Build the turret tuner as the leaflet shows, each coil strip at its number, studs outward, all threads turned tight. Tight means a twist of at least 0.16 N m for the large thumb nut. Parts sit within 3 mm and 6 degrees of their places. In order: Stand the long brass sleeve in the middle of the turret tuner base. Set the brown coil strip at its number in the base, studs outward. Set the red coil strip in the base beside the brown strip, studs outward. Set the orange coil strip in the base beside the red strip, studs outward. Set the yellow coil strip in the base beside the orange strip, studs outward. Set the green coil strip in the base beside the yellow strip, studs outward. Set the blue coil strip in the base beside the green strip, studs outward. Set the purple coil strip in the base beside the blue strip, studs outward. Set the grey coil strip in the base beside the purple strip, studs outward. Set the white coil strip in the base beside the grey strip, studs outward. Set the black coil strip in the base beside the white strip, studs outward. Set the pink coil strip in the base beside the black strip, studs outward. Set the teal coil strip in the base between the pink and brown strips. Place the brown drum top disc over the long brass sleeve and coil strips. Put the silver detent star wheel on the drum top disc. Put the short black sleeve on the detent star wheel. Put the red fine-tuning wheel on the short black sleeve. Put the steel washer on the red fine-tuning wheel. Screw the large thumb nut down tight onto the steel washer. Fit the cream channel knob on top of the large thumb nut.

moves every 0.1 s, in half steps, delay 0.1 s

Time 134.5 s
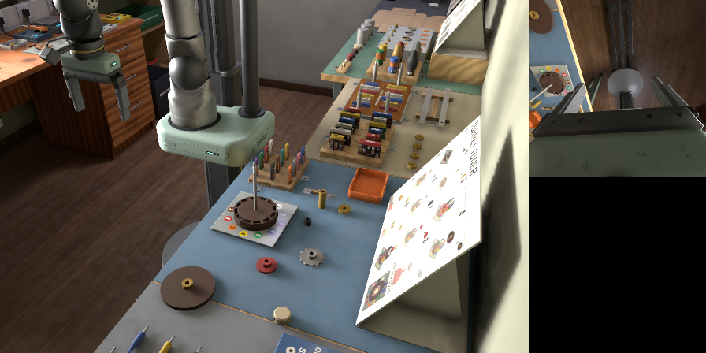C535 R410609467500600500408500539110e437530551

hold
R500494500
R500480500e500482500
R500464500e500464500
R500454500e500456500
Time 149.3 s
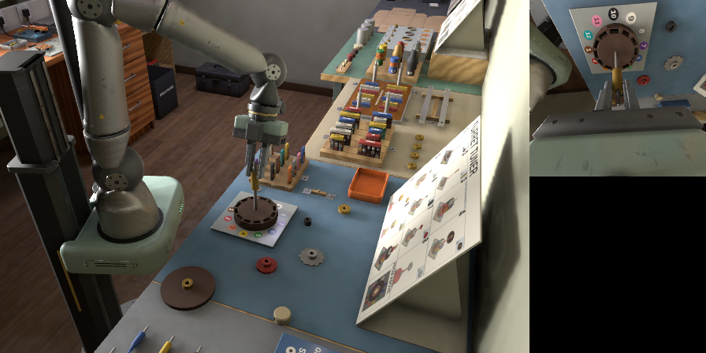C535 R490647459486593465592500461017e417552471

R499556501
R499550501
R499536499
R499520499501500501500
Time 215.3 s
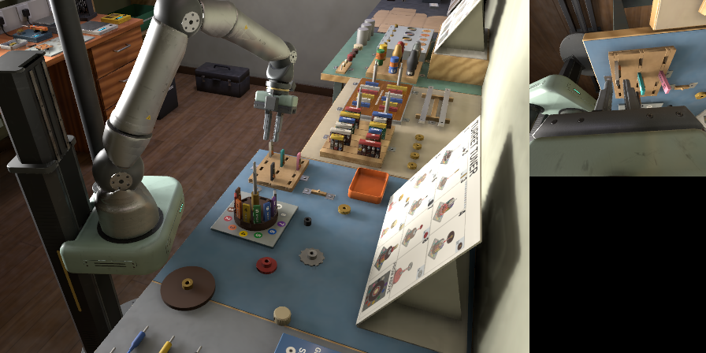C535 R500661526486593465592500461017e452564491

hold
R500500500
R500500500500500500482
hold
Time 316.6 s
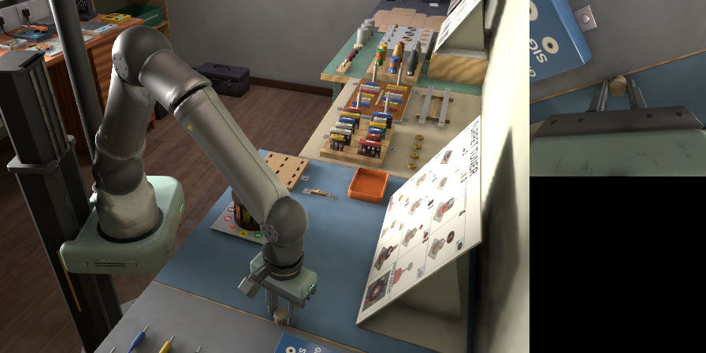C535 R503675387500600500419500558030e445566434

R499470507
R494450528
R491438554
R486432578
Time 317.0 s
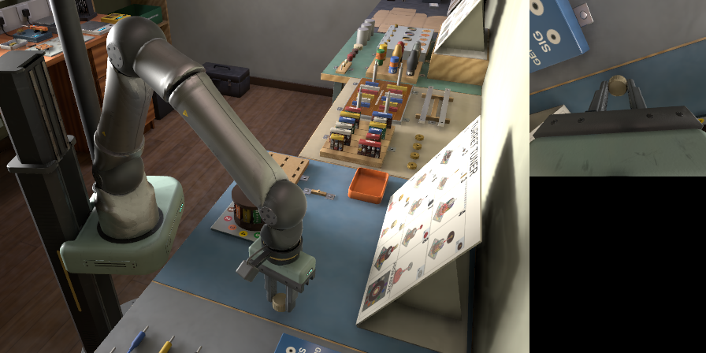C535 R502665393500600500419500558030e440561441

R482434590
R481436595
R482440596
R482440596
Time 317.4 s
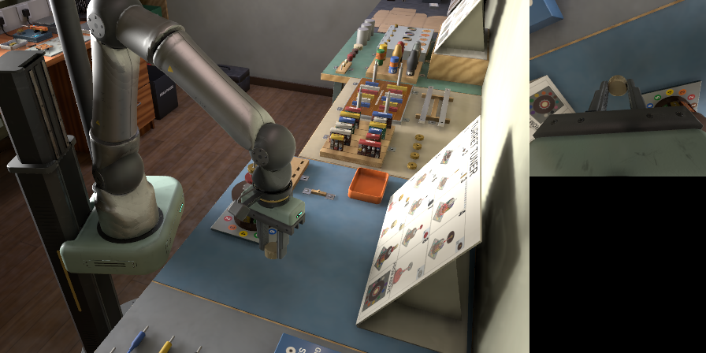C535 R498651414500600500419500558030e428554457

R482440599
R480440597
R482440596
R483440597
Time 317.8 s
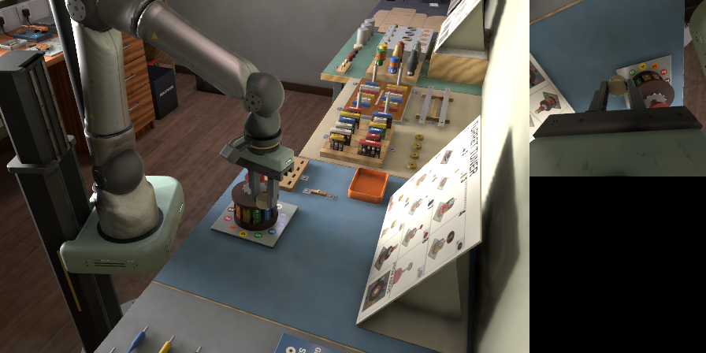C535 R495639433500600500419501558030e418552467

R483444597
R482462593
R483482586e466504531
R489506555
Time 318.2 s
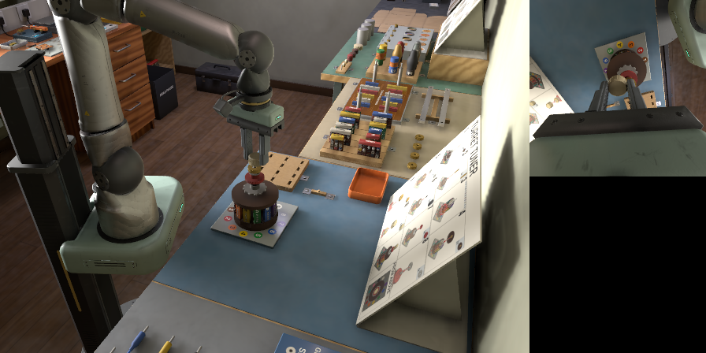C535 R491629454500600500419500558030e406551476

R495522524
R500516506
hold
hold
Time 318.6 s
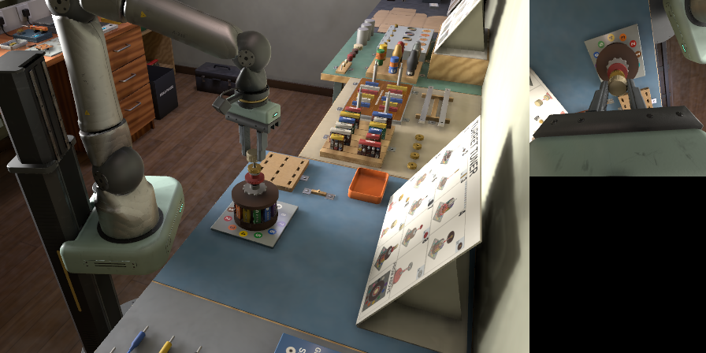C535 R490632459500600500419500558030e404552478

hold
R501506499
R503514500
R501518501
R500520500
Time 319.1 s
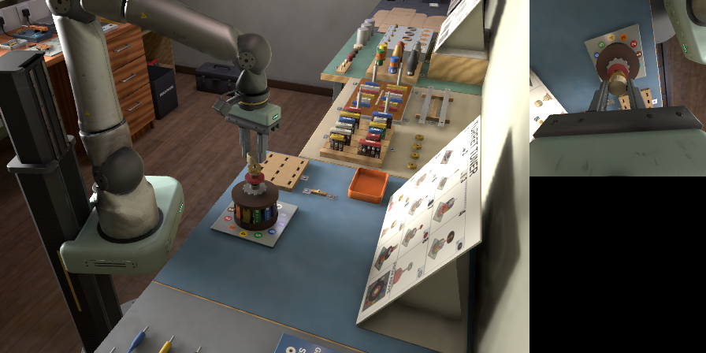C535 R490633459500600500419500558030e405552478

R500524500
R500524500
R500522500
R500526500
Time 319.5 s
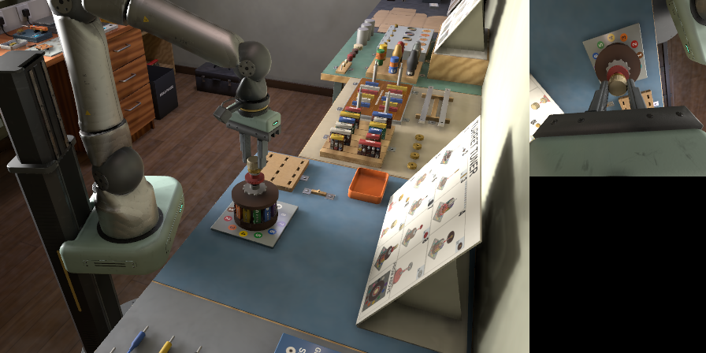C535 R490636459501600500419500558030e405551477

R500528500
hold
hold
R500518500
R500510500
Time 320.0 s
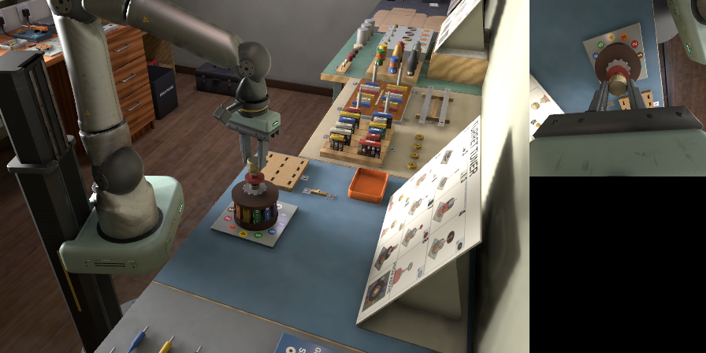C535 R490637459501600500419500558030e405552477

R500502500
R500496500
R500494500
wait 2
R500500500
hold
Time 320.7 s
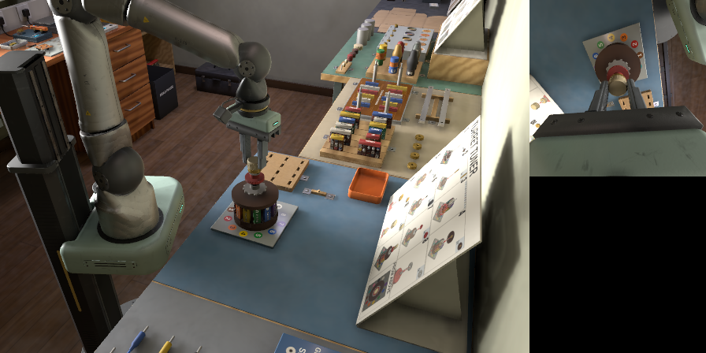C535 R490637459500600500419500558030e405552478

hold
hold
R500500500500500500511
hold
hold
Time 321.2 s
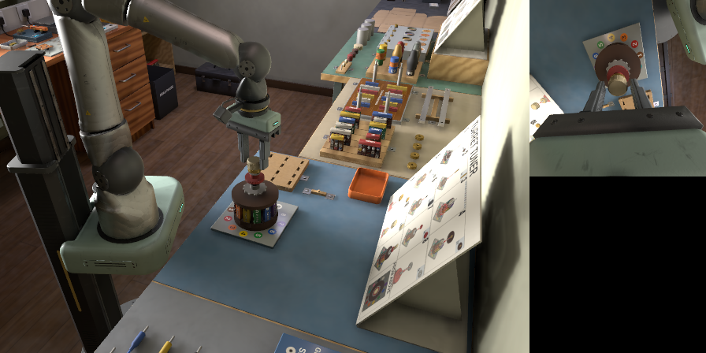C535 R490637459500600500419500558041e405552478

hold
R500494500500500500507
R500480500
R501458499500498500507
R501432499
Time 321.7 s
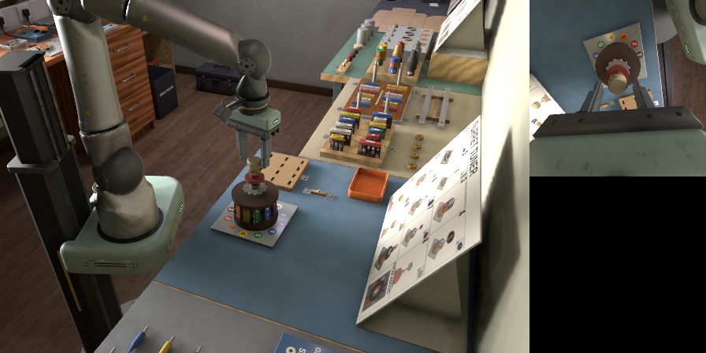C535 R490635459501600500419500558048e405552478

R500414500500500500507
R499410501
R500420500499500501507
R501444499
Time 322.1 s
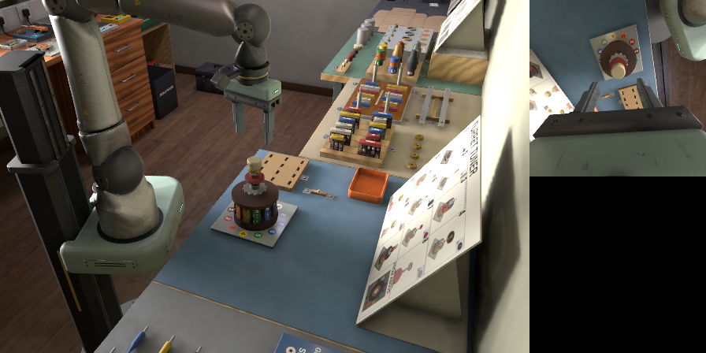C535 R490615459501600500418501558069e402552479

R500468500501500501500
hold
R500498500
hold
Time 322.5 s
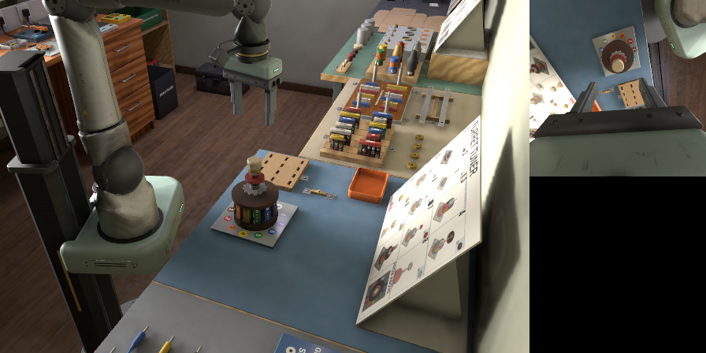C535 R490609459500600500418500558069e402552479

hold
hold
hold
hold
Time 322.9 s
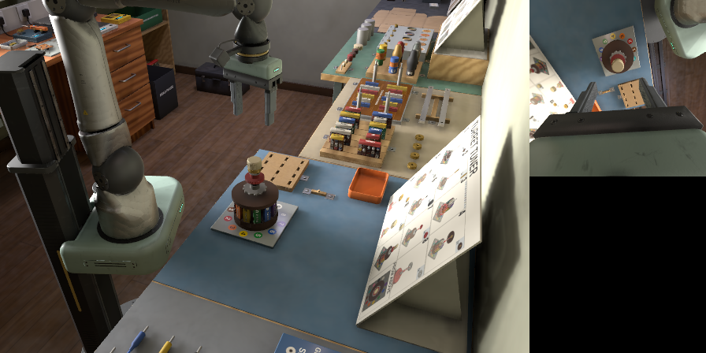C535 R490608459500600500418500558069e402552479

hold
hold
hold
hold
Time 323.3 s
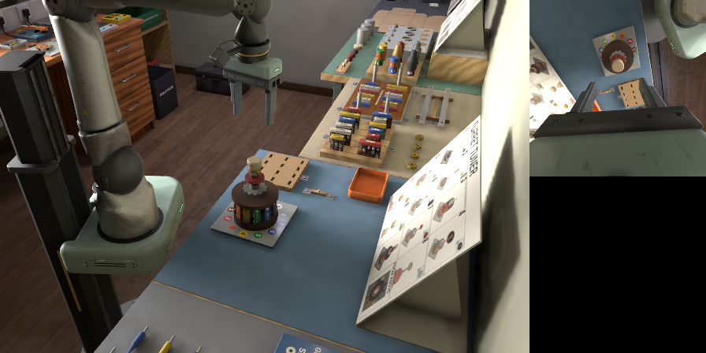C535 R490609459500600500418500558069e402552479

done
